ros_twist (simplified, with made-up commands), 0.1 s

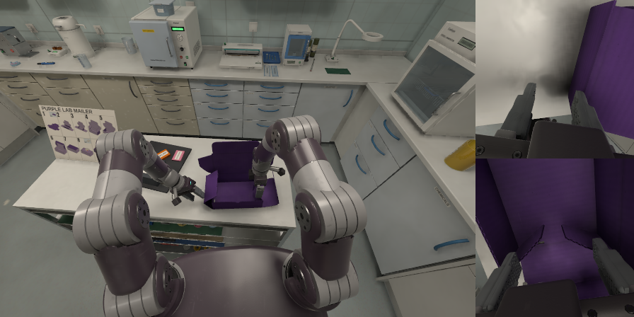R 445 -128 85, 1 0 -100, 100 -3 1, 93. L 421 157 62, -2 -45 -89, -4 -89 46, 48. Base. Camera 18 -4 816, 63 -4 -77, -7 -100 0

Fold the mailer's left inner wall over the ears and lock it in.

right_twist: {linear: {x: -0.003, y: 0.002, z: 0.002}, angular: {x: 0.00, y: 0.00, z: 0.00}}
right_gripper: {position: 0.094}
left_twist: {linear: {x: -0.001, y: -0.091, z: 0.035}, angular: {x: -0.26, y: 0.01, z: 0.00}}
left_gripper: {position: 0.048}
cmd_vel: {linear: {x: 0.000, y: 0.000}, angular: {z: 0.00}}
